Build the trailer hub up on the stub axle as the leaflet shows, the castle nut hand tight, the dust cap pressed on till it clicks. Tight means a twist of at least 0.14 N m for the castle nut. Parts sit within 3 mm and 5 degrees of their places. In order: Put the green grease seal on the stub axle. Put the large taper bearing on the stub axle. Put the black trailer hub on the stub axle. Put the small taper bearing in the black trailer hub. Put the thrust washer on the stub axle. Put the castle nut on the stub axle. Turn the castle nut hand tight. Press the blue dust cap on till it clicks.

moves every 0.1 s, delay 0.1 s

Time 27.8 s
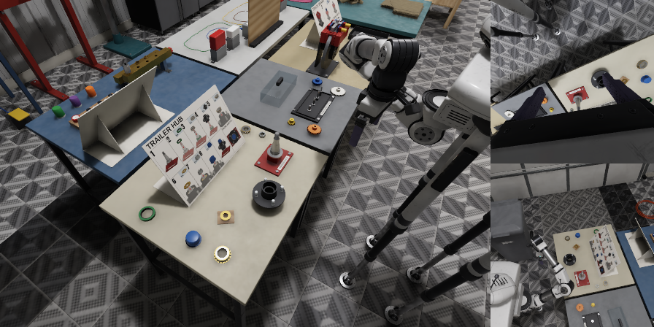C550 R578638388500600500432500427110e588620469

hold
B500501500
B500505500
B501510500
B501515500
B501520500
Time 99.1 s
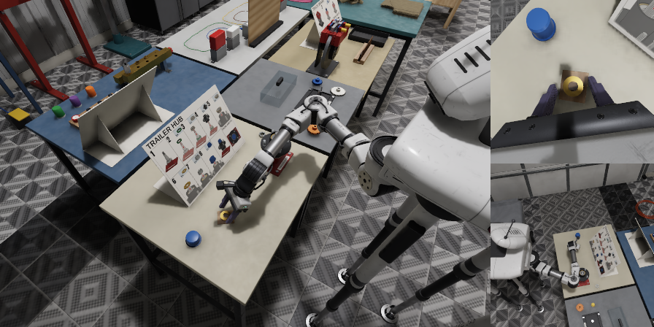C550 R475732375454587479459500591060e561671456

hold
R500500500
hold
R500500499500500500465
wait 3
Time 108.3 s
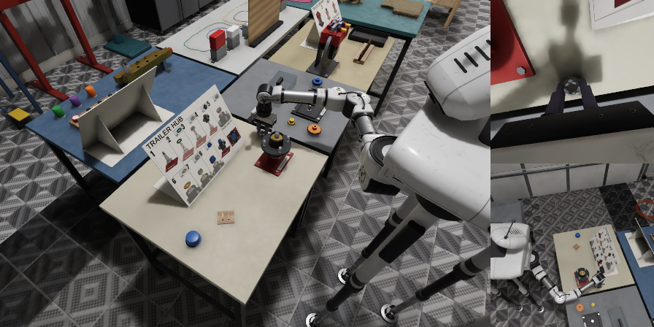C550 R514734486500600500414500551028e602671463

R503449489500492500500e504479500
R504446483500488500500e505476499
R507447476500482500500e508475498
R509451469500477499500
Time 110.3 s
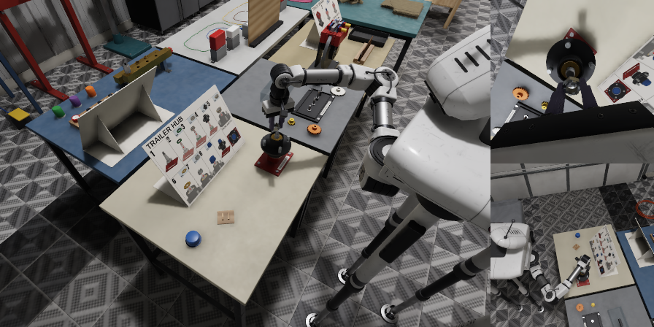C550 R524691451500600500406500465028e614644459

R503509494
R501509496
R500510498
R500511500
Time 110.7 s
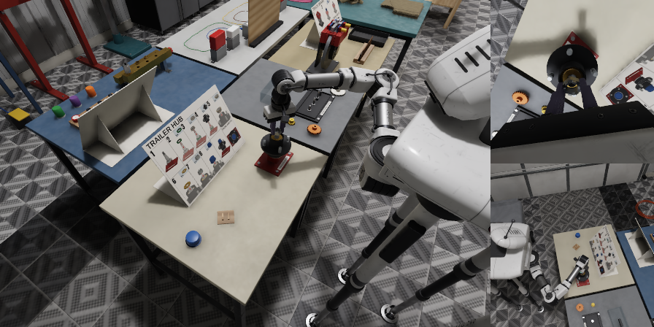C550 R526695448500600500406500465028e615645459

R500511500
R500507500
hold
hold
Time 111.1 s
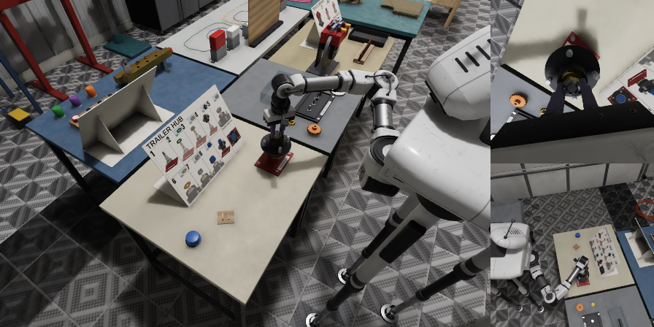C550 R526699448500600500406500465028e616647459

R500503500500522500500
R500503500500544500500
R500503500500553500500
R499503500500554500500
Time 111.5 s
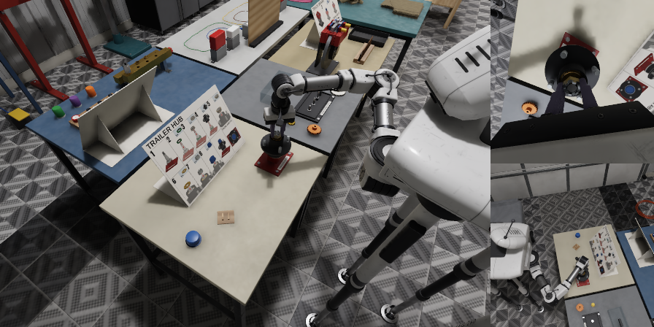C550 R526699448500600500400500494028e616645459

R499503500500554500500
R499503500500554501500
R499503500500554501500
R498503500501554500500e499495499
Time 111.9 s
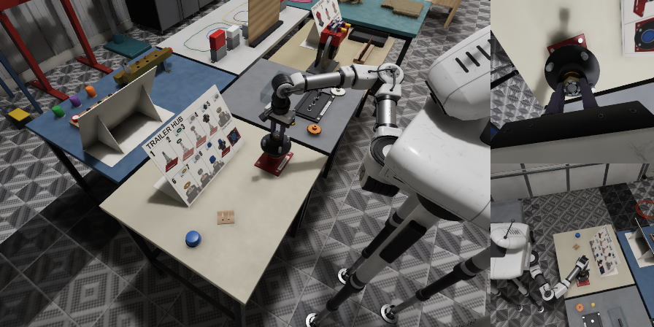C550 R526699448500600500425500566028e616638457

R498503501501555500500e499502501
R498503501500555501500
R498503501501554501500e500503501
R498502501501554501500
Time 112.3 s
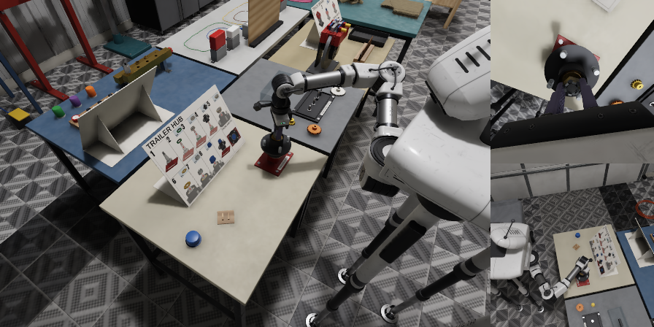C550 R526699448501600500494501600028e616636456

R498502502501554501500e500499500
R498502502501555501500e499503501
R498502502501555501500e499501500
R498502502501554500500e499502501
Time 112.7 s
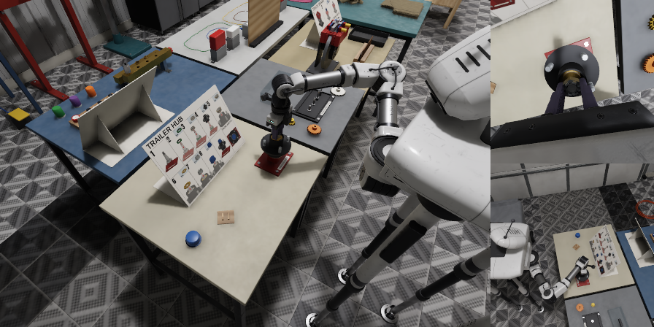C550 R526699448500600499566500575028e616637456

R498502503501554500500e499502501
R498502503501555500500
R499502503501555500500e500502501
R499502503501554500500e500503501
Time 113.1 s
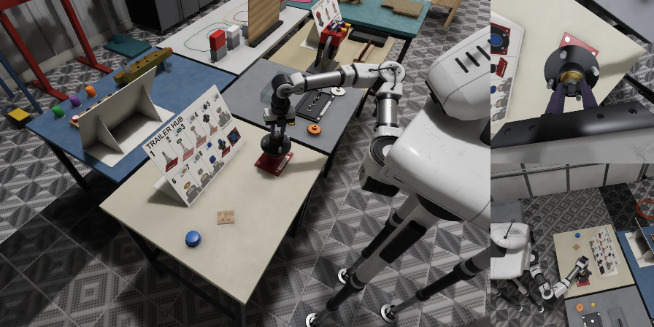C550 R526699447500600499600500506028e616636456

R499502503501554500500
R499502503501551500500e499486495
R500499502501533500500
R500497502501513500500
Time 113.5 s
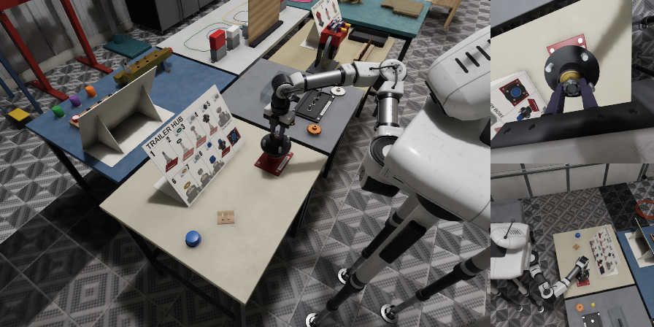C550 R526699448500600499576500435028e616634455

hold
hold
R500497502501500499513
hold
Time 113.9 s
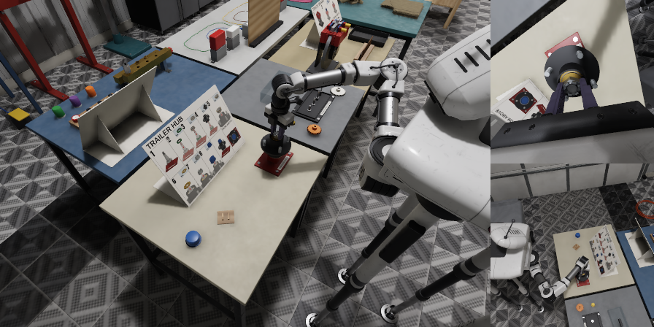C550 R526699448500600499568500427028e616633455

hold
R500497502501501500500
hold
R501499500
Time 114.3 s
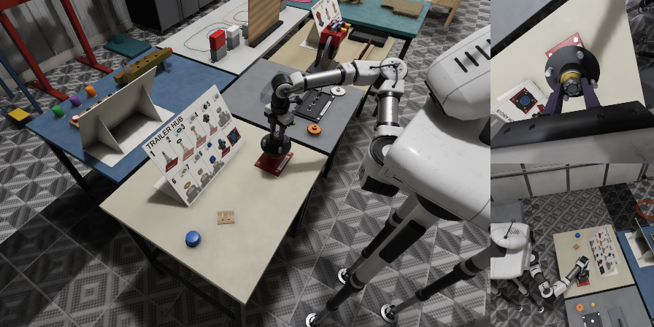C550 R526698448500600500568500427040e616632455

R500500500500496500500
R500500500500477500500
R500500500500457500500
R500500500500447500500
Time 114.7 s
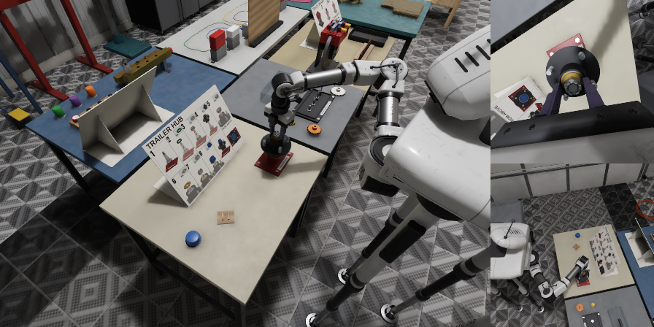C550 R526698448500600500572500431041e616633455

R500500500500446500500
R500500500500445500500e499519506
R500500500500445499500
R500500500500445499500
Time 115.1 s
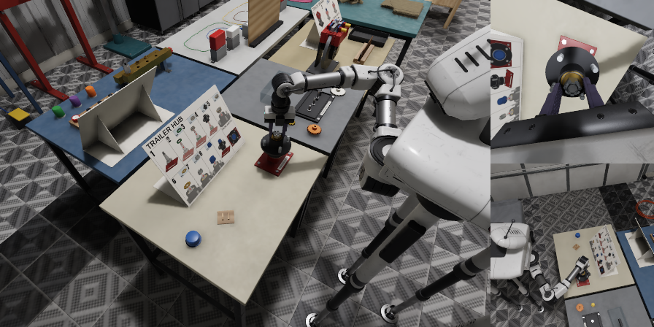C550 R526698448500600500600500510041e616641458

R500500500500445500500
R500500500500445500500
R500501500500445500500
R500501500500445500500
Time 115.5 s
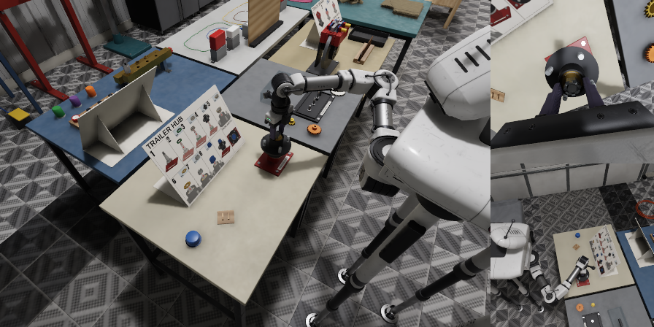C550 R526698448500600500562500579041e615647459

R500500500500446500500
R500500500500446500500
R500500500500445500500e500497499
R500500500500445500500
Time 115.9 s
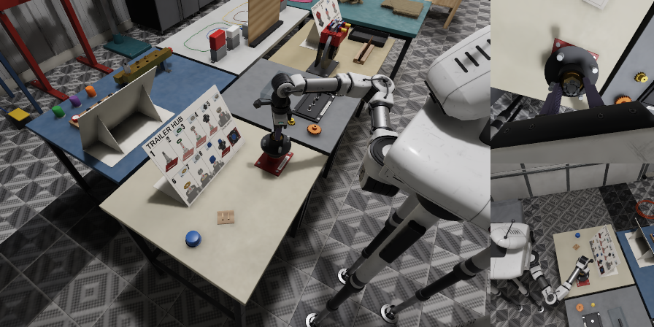C550 R526698448500600500487500599041e615653461

R501499500500445499500
R500500500500445499500e499502501
R499500500500445500500e501494499
R500500500500445500500
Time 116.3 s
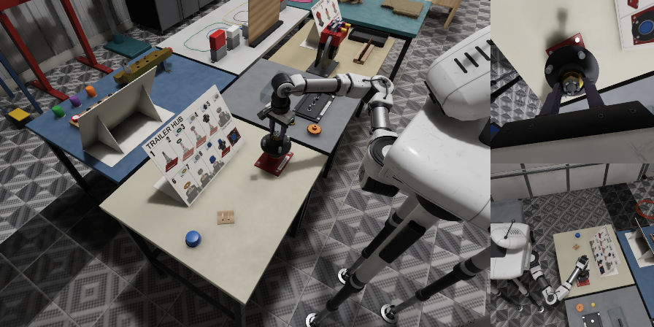C550 R526698448500600500419500559041e615652461

R501500500500445500500
R500500500499445499500e500495499
R500500500500445499500
R500500500500445500500
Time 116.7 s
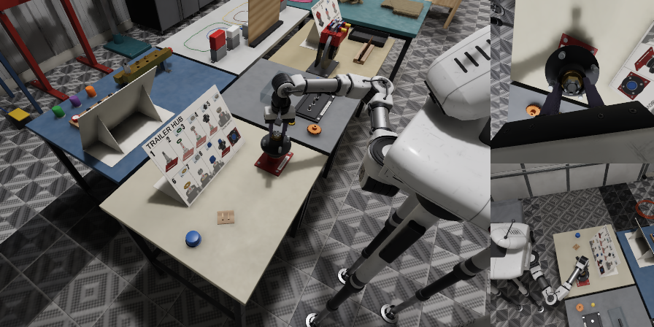C550 R526698448500600500402500482041e615652460

R500501500500445500500e499505501
R500500500500446500500e501490498
R500499500500449499500
R500500500500467500500
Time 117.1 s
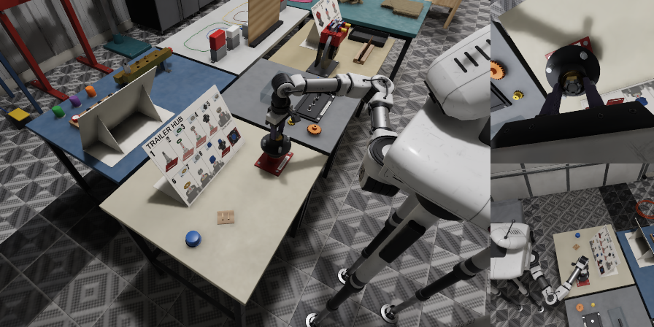C550 R526698448500600500444500417041e615652460

hold
hold
R500499499500500500480
hold
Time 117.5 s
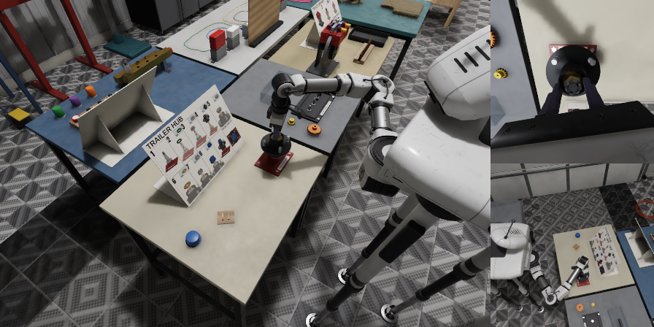C550 R526698448500600500471500404041e615652460

R500500500
hold
hold
hold
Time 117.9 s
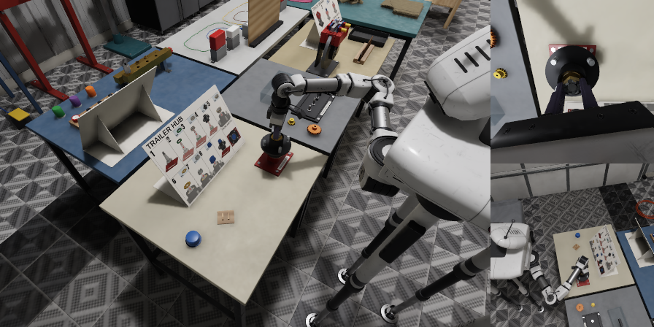C550 R526698448500600500471500404028e615652460

R500500501500504500500
R500500501500523500492
R500500501500543500500
R500500501500553500500
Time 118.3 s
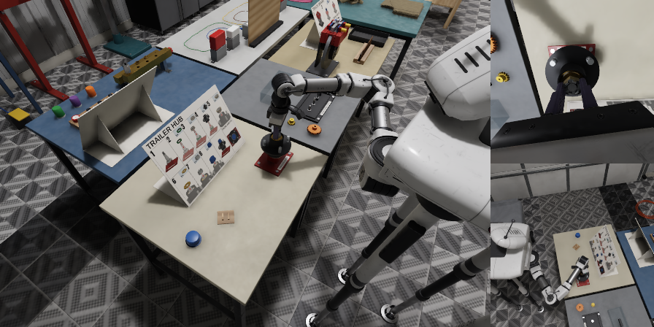C550 R526698448500600500465500406028e615652460

R500500501500555500500
R500500500500556500500
R500500500500556500500
R500500500500555500500
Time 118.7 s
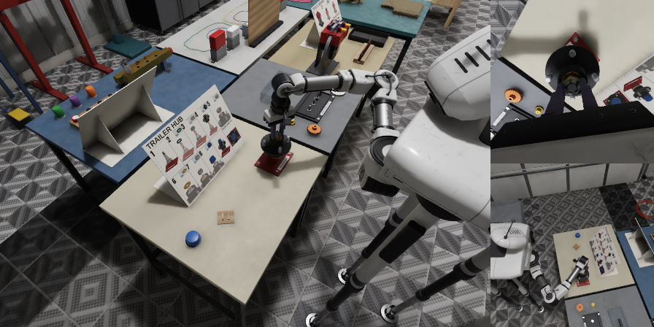C550 R526698448500600500411500455028e616646459

R500500500500555500500
R500500500500555500500
R499500500501555500500
R499500500501555500500e500495499
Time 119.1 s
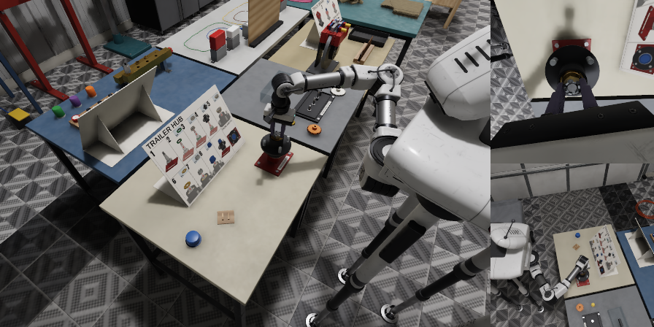C550 R526698448500600500410500543028e616639457

R499500500500555501500
R499500500500555501500e500495498
R499500500501555501500e500501500
R499500501501555501500
